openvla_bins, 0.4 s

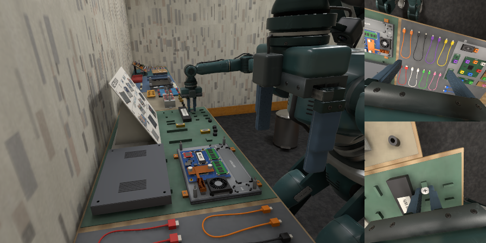R 53 -66 1224, 6 93 35, 99 -10 12, 19. L 139 23 305, 5 93 37, 15 36 -92, 110. Base. Camera 407, -5 -93 -37

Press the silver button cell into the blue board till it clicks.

125 106 106 129 127 129 35 128 128 128 128 128 128 255 128 128 128
